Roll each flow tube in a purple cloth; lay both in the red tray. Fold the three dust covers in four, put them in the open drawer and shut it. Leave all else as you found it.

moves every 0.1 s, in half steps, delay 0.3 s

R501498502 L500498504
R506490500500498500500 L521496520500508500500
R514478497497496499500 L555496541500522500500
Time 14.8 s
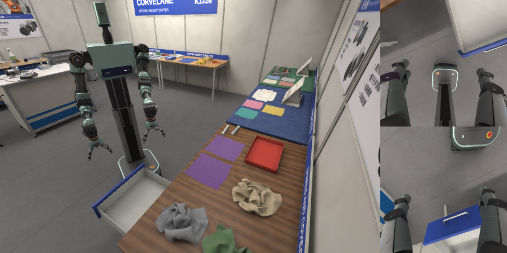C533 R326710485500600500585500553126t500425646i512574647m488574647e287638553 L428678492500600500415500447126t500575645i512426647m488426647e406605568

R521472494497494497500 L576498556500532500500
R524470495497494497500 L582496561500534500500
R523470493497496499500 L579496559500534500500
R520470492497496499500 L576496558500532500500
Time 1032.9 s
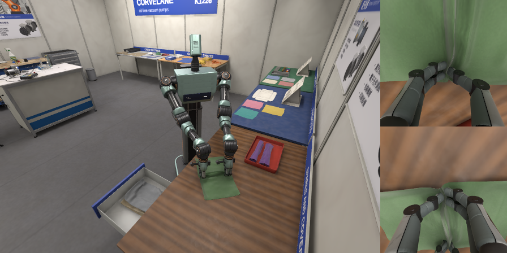C533 R512723443500600502489498599000t500493645i512508646m488509646e480655515 L553722447500600497489503599000t500514644i512499646m488497646e555649527

R497498503 L500502506
R497494503 L501496508
R499488503 L503490507
R499484503 L502486506
R500484504 L500486504
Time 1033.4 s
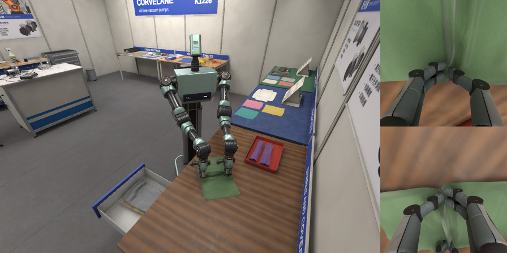C533 R512722443500600502489498599000t500493645i512507646m488509646e480655515 L553722447500600498489502599000t500514644i512499646m488497646e555649527

R500486504498500501500 L498486505503500501500
R499490503 L500490504
L501494504
hold
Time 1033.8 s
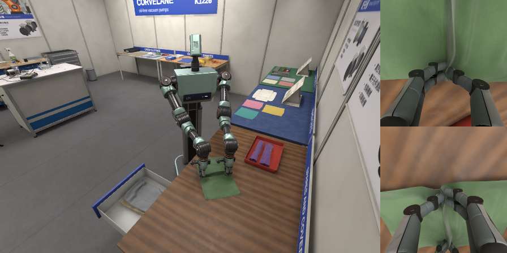C533 R512720443500600502489498599000t500493645i512508646m488508646e480656515 L553720447500600498489502599000t500514644i512499646m488498646e555650528

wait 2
L500496504
hold
R498496505 L500496504
hold
R499498503
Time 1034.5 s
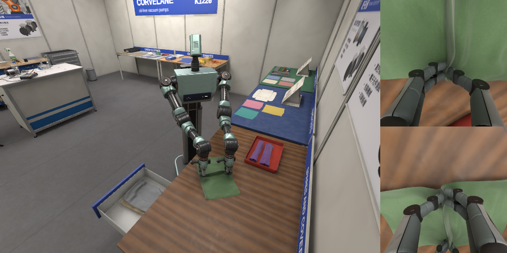C533 R512719443500600501489499599000t500493645i512508646m488508646e480656516 L553719447500600499489501599000t500514644i512499646m488498646e555649527

hold
hold
R499492503 L500492504
R499480503e499478496 L500480504e501480497
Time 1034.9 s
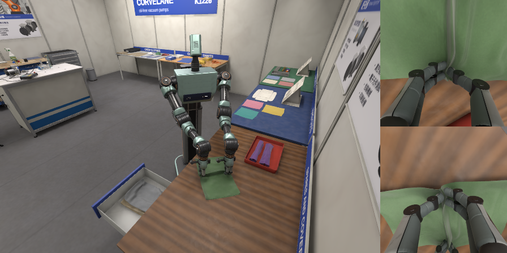C533 R512719444500600501489499599000t500493645i512508646m488508646e480656516 L553719447500600499489501599000t500514644i512499646m488498646e555649527

R500466504e499462496 L500464504e501462497
R500452504e499454496 L501452504e501456497
R500450504e499456496 L500450506e501458497
R499452503e500456496 L500452504e501456497
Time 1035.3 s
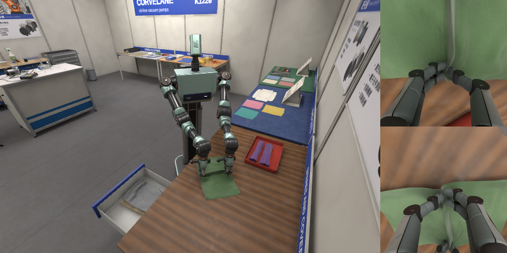C533 R512717443500600501489499599000t500493645i512508646m488508646e480655516 L553717447500600499489501599000t500514644i512499646m488498646e555649528

R499458503e498456494 L499458503e503454497
R499464503e498456494 L501464502e503456497
R499464503e498458494 L500464504e503458497
R499462503e498458494 L500460504e503458497
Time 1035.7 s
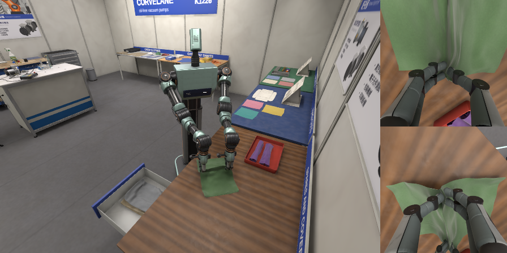C533 R512707443500600501489499599000t500493645i512507646m488508646e480647516 L553707448500600499489501599000t500514644i512499646m488498646e555640528

R499466503e498458494 L500466504e503458497
R499476503e498460494 L500476504e504456494
Re498476494 L501490504e504472494
Le503488497
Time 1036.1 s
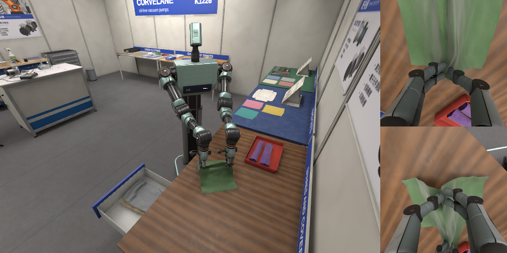C533 R512699443500600501489499599000t500493645i512507646m488508646e480638516 L553699447500600499489501599000t500514644i512499646m488498646e555632528

hold
hold
hold
hold
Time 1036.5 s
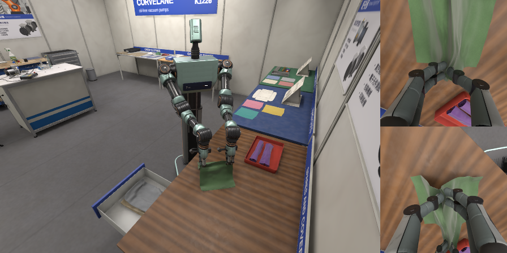C533 R512697443500600501489499599000t500493645i512507646m488508646e480634516 L553697448500600499489501599000t500514644i512499646m488498646e555627527

hold
R500496504 L500494504
R499486503e499484496 L500486504e501482497
R499472503e498468494 L500472504e501466497
R499456503e498456494 L500456504e501456497
R500448504e499456496 L500446504e501456497
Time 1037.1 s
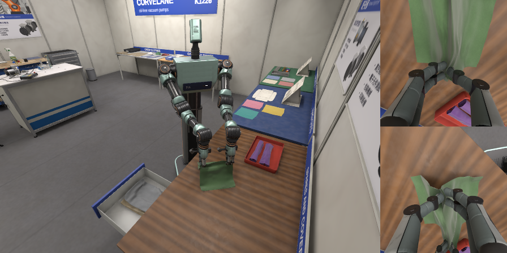C533 R512696443500600501489499599000t500493645i512507646m488508646e480634516 L553696448500600499489501599000t500514644i512499646m488498646e555627528

R500452504e499458496 L500450504e501458497
R499458503e498458494 L500458504e501458497
R499462503e498456494 L500462504e502456495
R499462503e498456494 L500464504e502454495
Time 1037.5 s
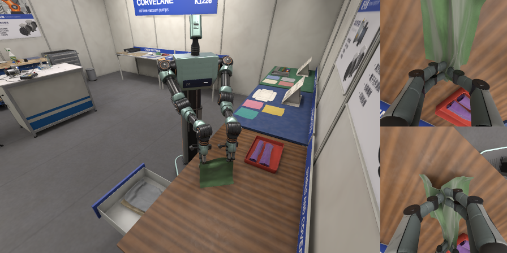C533 R512688443500600501489499599000t500493645i512507646m488508646e480627516 L553688447500600499489501599000t500514644i512499646m488498646e555621528

R497460503e498458494 L500460504e502454495
R499458503e498456494 L501458504e502454495
R500462504e498456494 L500460504e502454495
R500462504e498456494 L500460504e502454495
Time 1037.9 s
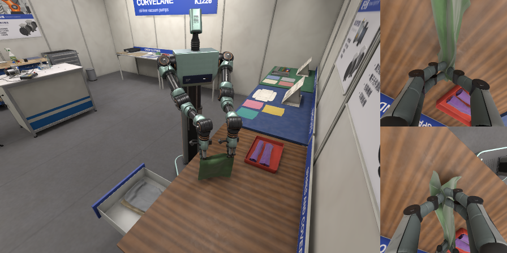C533 R512680443500600501489499599000t500493645i512507646m488508646e480619516 L553680448500600499489501599000t500514644i512499646m488498646e555613528

R499464503e498456494 L500462504e502452495
R499474503e497458493 L500474504e504454494
Re498474494 Le504470494
hold
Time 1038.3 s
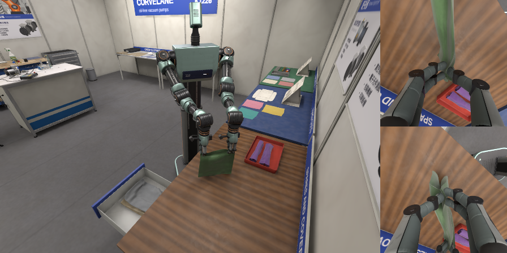C533 R512671443500600501489499599000t500493645i512507646m488508646e480610516 L553671448500600499489501599000t500514644i512499646m488498646e555604528

hold
hold
hold
hold
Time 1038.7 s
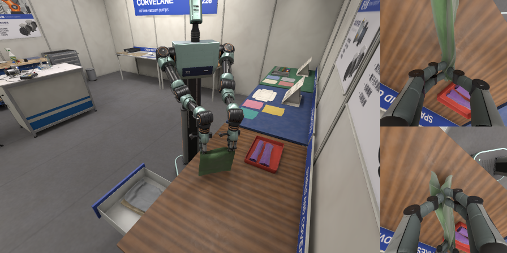C533 R512669443500600501489499599000t500493645i512507646m488508646e480606516 L553669448500600499489501599000t500514644i512499646m488498646e555599528

hold
hold
hold
hold
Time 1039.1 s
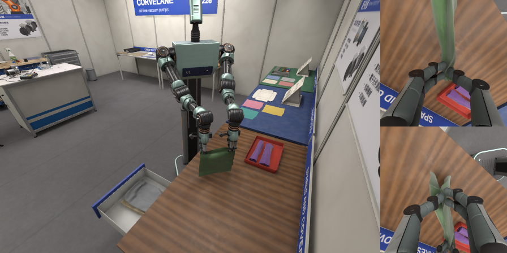C533 R512669443500600501489499599000t500493645i512507646m488508646e480606516 L553669447500600499489501599000t500514644i512499646m488498646e555599528

hold
hold
hold
hold
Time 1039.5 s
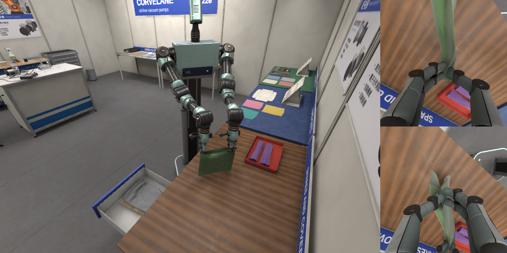C533 R512669443500600501489499599000t500493645i512507646m488508646e480606516 L553669448500600499489501599000t500514644i512499646m488498646e555599528

hold
hold
B499498501
B498494503
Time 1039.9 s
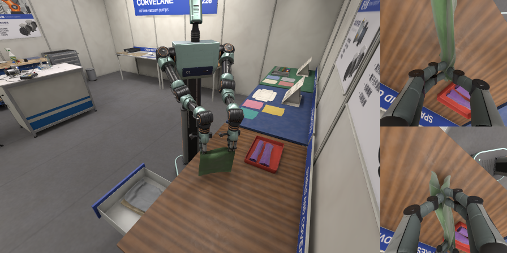C533 R512668443500600501489499599000t500493645i512507646m488508646e480606516 L553668447500600499489501599000t500514644i512499646m488498646e555599528

B497489505
B496484507
B495479509
B493474511
